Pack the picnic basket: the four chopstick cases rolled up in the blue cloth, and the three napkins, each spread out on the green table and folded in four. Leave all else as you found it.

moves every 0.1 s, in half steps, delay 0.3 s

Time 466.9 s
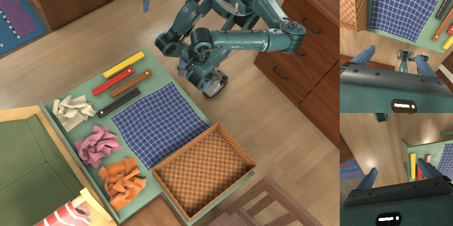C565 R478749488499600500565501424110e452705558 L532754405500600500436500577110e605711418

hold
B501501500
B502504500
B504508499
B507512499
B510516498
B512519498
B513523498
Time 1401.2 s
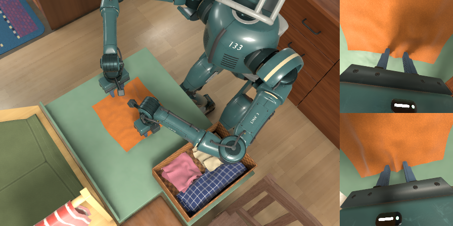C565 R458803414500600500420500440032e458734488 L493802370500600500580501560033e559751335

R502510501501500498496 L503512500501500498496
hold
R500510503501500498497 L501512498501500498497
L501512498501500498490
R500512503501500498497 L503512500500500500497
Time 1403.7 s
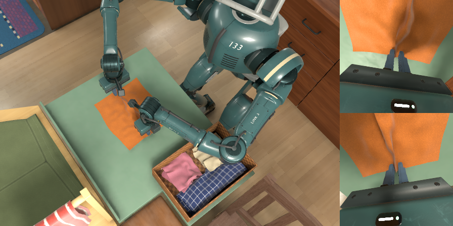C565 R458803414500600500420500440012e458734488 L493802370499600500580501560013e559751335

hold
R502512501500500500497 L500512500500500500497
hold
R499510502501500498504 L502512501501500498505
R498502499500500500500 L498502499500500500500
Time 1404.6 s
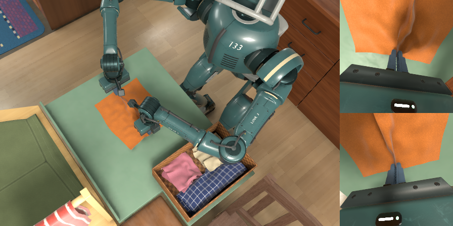C565 R458803414500600500420500440003e458734488 L493802370499600499580501560005e559751335

R500502500500500500495 L500502500500500500495
hold
hold
hold
hold
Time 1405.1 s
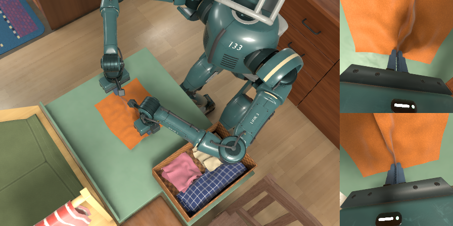C565 R458803414500600500420500440002e458734488 L493802370499600499580501560002e559751335

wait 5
R500498500 L500498500
R499492502 L500492500
R499482502 L498482499501500498500
R498474503501500498500 L498474499
R496468502 L498468499
R496464502 L497464498
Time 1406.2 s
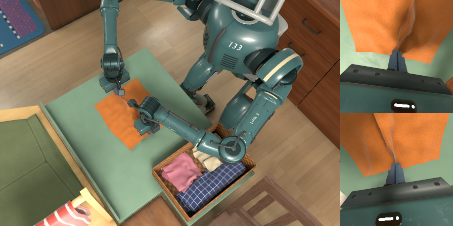C565 R458802414500600500420500440002e458734488 L493802370499600499580501560002e559751335

R496464499 L495464496
R495464496 L492464497501500498500
R492464494 L489464495
R489466495 L488466493
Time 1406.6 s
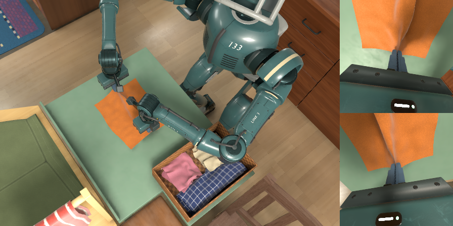C565 R458795415500600500420500440002e458731489 L492795370500600500580500560002e558748335

R486468492 L485466489
R484466488 L484468488
R482468487 L483470490
R481470489 L481470489
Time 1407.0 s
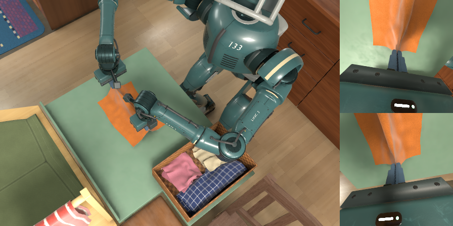C565 R456787414500600500420500440002e458728489 L490787369500600501580499560002e557744336

R479472487 L478472486
R476474485 L476474485
R475478484 L476478482499500502500
R476480482 L476480482
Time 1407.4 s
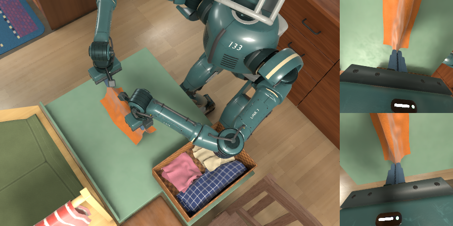C565 R452780411500600501420501440002e459726486 L486780366501600501580499560002e554740338

R477484483 L475482484
R479486487 L478486486
R483492490 L484492491
R490496493 L490494493
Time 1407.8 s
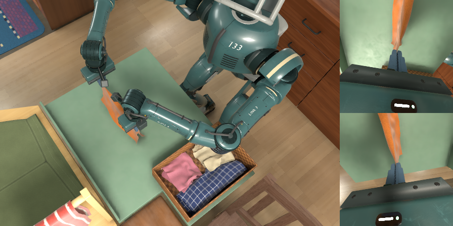C565 R447775408500600500420501440002e459724482 L481775363500600500580500560002e551737340

R495498496
hold
R500500500
hold
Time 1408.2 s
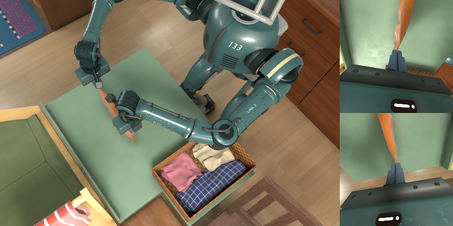C565 R444773405500600500420501440002e460723478 L478773360500600500580500560002e549735343

hold
hold
hold
hold
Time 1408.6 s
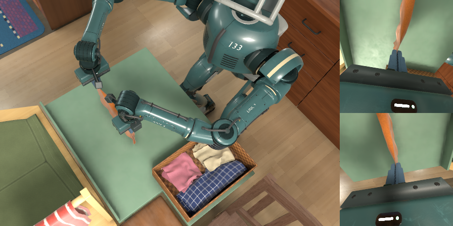C565 R444773405500600500420500440002e460723478 L478772360500600500580500560002e549735343

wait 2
R502504501499500502500 L500504500
R503508502498500503500 L502510501498500503500
R505516504496500505500 L505518504495500506500
R508524506494500508500 L508524506494500508500e517508483
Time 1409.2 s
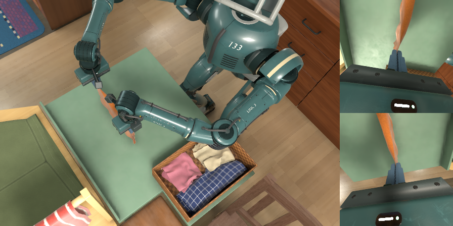C565 R444773405500600500420500440002e460723478 L478773360500600500580500560002e549735343

R513528509492500511500e498500533 L513528509493500510500
R516528512491500513500e498502540 L517526515491500513500
R521522515488500513500e498504543 L523522517489500515500
R524520518488500513500 L526520519491500513500
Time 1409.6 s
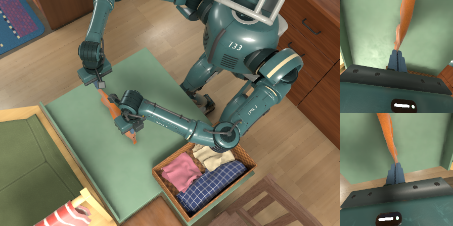C565 R445776406496600497420495440002e459725482 L479776361496600497580505560002e551737341

R527514517489498515500 L526516519491500513500
R529514518491498513500 L527514520491500513500
R526516519492500511500 L526516519492500511500
R526518519492502511500 L525518521492500511500
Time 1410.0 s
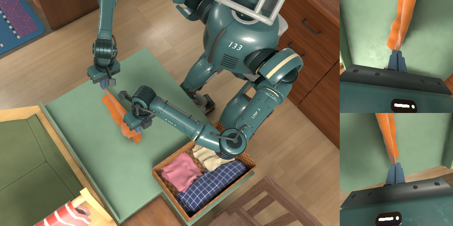C565 R449782409486598489421482441002e459725491 L483781364486598490578518559002e556739336

R524520518492500511500 L524520518492500511500
R524520518493500510500 L524520518493500510500
R524522518493500510500 L524522518493500510500
R524524518493500510500 L524522518493500510500
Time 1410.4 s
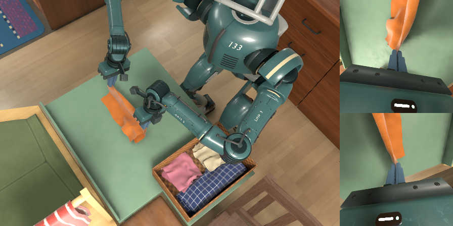C565 R455785414477596482424471443002e459727498 L488785369477596482576529558002e560741333

R523522517494500508500 L524522518494500508500
R524522518495500506500 L524524518495500506500
R524524518495500506500 L524524518495500506500
R524524518495500506500 L524524518496500505500
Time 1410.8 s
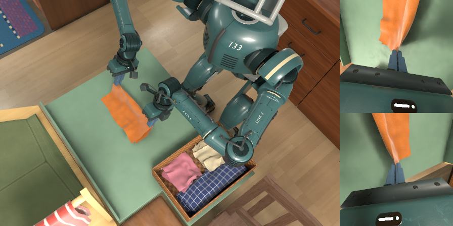C565 R460790417469592477426462444002e460729503 L494789373469592477573538556002e563744332

R524524518496500505500 L526524519498500503500
R524524518498500503500 L524524518496500502500
R523522517 L521522515496500502500
R518520513499500502500e500504503 L519520514499500502500
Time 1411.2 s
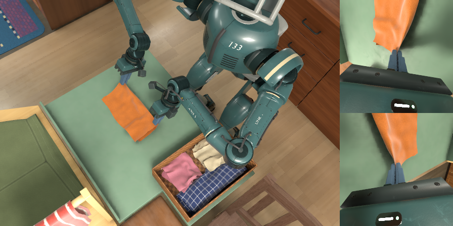C565 R465795421465590473428456446002e460732506 L499795377465590474572544554002e564747331

R513514509 L515514511
R508508506 L508508506499500502500
hold
hold
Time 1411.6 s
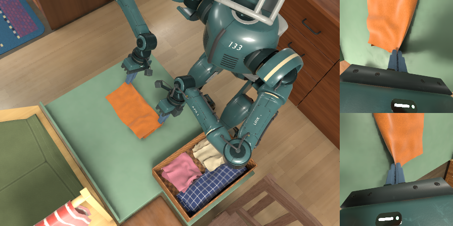C565 R470800425463589472429454447002e460735507 L503799380464589472571546554002e563750332

R500500500
hold
R500500500499500502510 L500500500500500500510
R500500500499500502505 L500500500500500500505
R500500500500500500507 L502498501500500500508
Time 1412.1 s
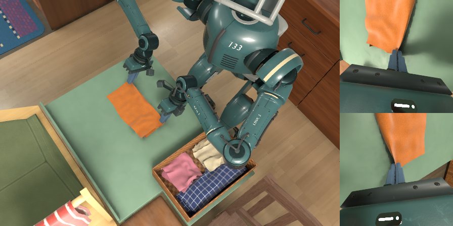C565 R471801426463589472429454447002e460735508 L504800381463588471570547553002e563751332

R502498501
R502496501500500500509 L500496500500500500511
hold
hold
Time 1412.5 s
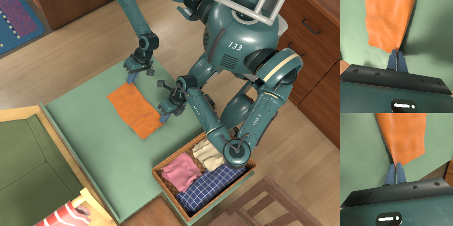C565 R471801426463588472429453447010e460735508 L505800381463588472570547553009e563751332

L503500500
hold
L500500500
hold
R500498500
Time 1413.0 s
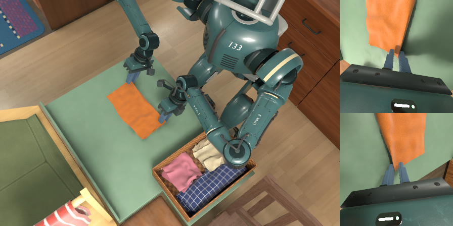C565 R471800426463588471429453447015e460735508 L505800381463588472570547553015e563751332

R502496501 L502496501
R502492501501500498500 L503492502501500498500
R504484505504500495500 L506484505502502497500
R507478508505500494503 L508478506502502497503
R508476509505500494500 L510476507502500497500
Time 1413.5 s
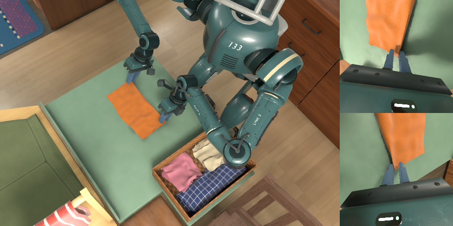C565 R471800426463588472429453447015e460735508 L505799381463589472570546554015e563751332

R508478506506500495500 L510478507502500497504
R506482505505500494500 L508482506502500497500
R503488502 L505488504
R500496503501500498500
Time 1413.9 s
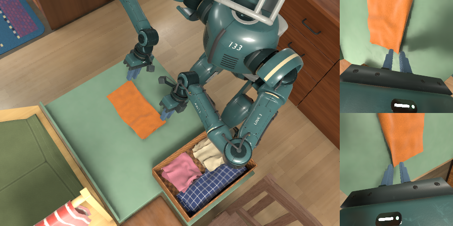C565 R472795428467591475427458445018e461732509 L507795383465590474572544554022e563749332

R500500500502500501503
hold
R500500500
hold
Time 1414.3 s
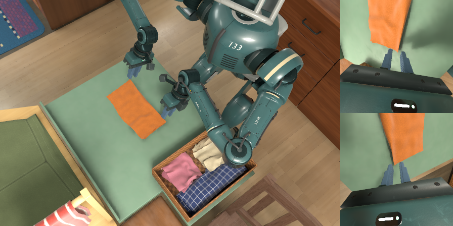C565 R473793428469592476427461445018e461731509 L508793383466591474572542554022e563748332

hold
R499498502500500497500 L497498500503496500500
R495498504498502496500 L493498502506492499500
R491496506498506493500 L489498505507488500500
R487492508497510490500 L484496505510482500504
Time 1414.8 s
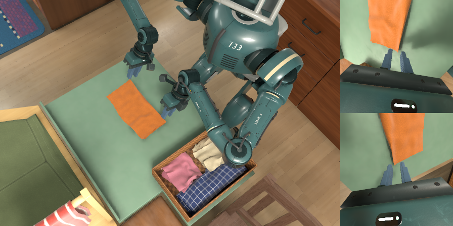C565 R473793428469592477427461445021e461731509 L508793383466591474572542555022e563748332

R483490510495512489500 L480496507513476499500
R482490511495512486500 L477496508514474498505e485500511
R482490511496514485500 L477496508514472498500
R482490511497514488500 L477496508514472498504
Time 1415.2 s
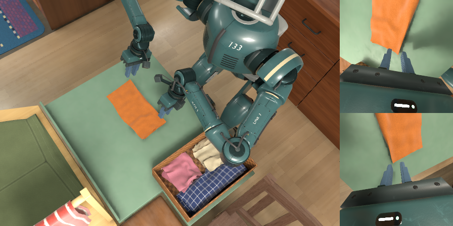C565 R471792430473593476422464449021e462731513 L505792384469592477566538565026e561748333

R483492510497514488500 L480498507514472498500
R483492510498516486500 L480498507512472497505
R481492509498518486500 L478498509511470498500
R482492507497516488500 L478498509511470498504
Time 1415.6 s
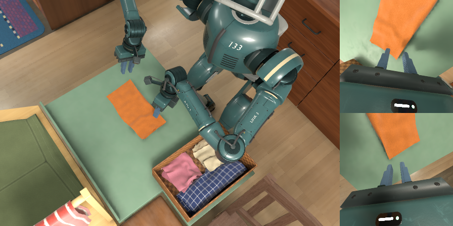C565 R467790432480595476414471458021e464731518 L500791386475595481551529581035e558749336

R484492505498516486500 L480498507511472498500
R485492504498516486500 L480500507511472498504
R486494502498518486500 L480502507510470497500
R486494502498518486500 L480500507510470497504
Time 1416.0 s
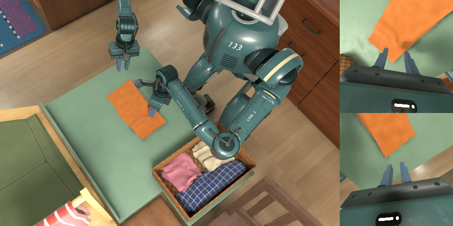C565 R463788434487596476407480470021e465732521 L495791388480597485532521592044e554751339

R486494502499518487500 L480500507510470497500
R487494501499518487500 L481502509510470497503
R487496501501518486500 L481502509508472496500
R484496501501518486500 L481502509508472496504
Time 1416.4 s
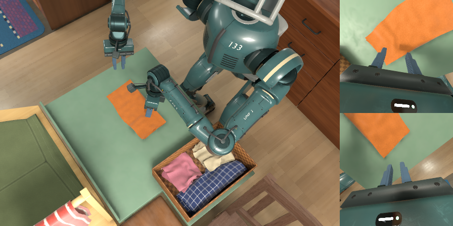C565 R460786434494597476402490483021e466732522 L491791389485598489510513599052e551752342

R486494499501520486500 L481504509508470496500
R488494499501520488500 L482506507508470496503
R487496498501520488500e498492493 L482504507507470498500
R486496499501520486500 L482504507505470496504
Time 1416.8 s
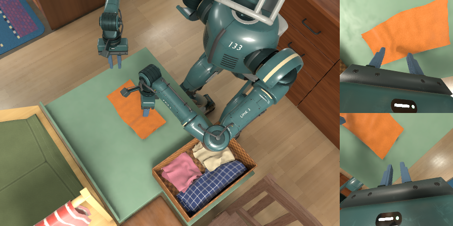C565 R457785434502597477400501497021e465732522 L487791391490599492489506599059e547754346

R487496498501520486500 L481506509505470496500
R485496497502520487500 L482508507505470496503
R486496495504522488500 L484508508505470496500
R488496496504522488500 L484508508505470496503e488500516
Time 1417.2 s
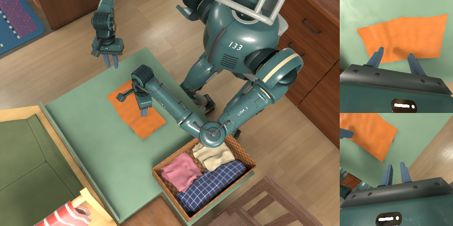C565 R454784434508597477401511512021e465731520 L483792393495600496467502594066e545755350

R489498495504520488500 L485508507504472495500e489498515
R489498495503516490500 L489506505504476495503e491498513
R494500495502512491500 L492506504502484497500
R497500498501508496500 L495504504501490498500
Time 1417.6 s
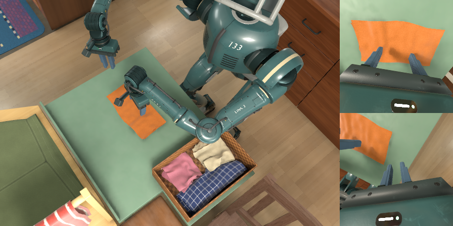C565 R451783433514597478406520528021e464731518 L479794394498600499446500584072e542756354

hold
hold
hold
L500502500
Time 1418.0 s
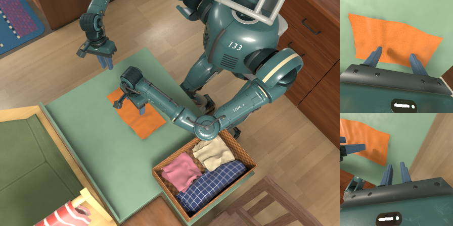C565 R450783432517596478410524536021e463731516 L478795395501600500437500578075e540756357

L498506499
L498512499
L500516500
L501518498
L500516497
L498512499500500503500
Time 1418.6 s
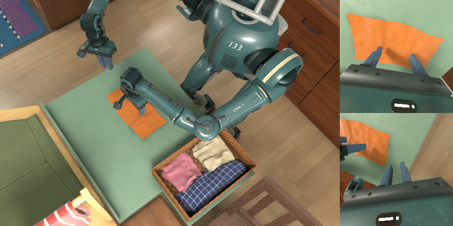C565 R450783432517596478410524536021e463731516 L478796395500600500437500578075e540756357

L500508500
L500504500500500500500
hold
L500500500
